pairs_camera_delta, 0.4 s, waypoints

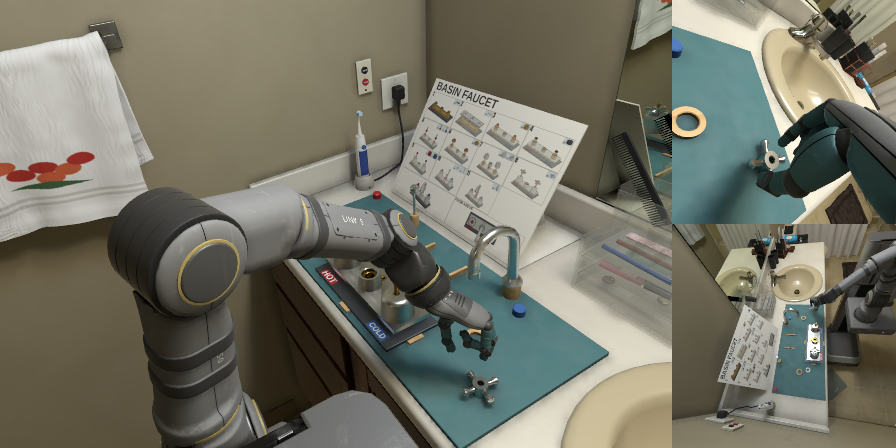R 192 184 704, 12 83 54, 90 14 -42, 21, tips 13 16 105, 12 63 105, 5 37 62. Base. Camera 630, -11 -83 -54

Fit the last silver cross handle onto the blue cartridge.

position x=+17 y=+27 z=-14 rotation rx=+0.4 ry=-0.1 rz=+0.1 grip=+1 thumb thumb_x=+0 thumb_y=+0 thumb_z=+0 index index_x=+0 index_y=+0 index_z=+0 middle middle_x=+0 middle_y=-1 middle_z=+0 | base forward=+0 left=+0 turn_left=+0.0
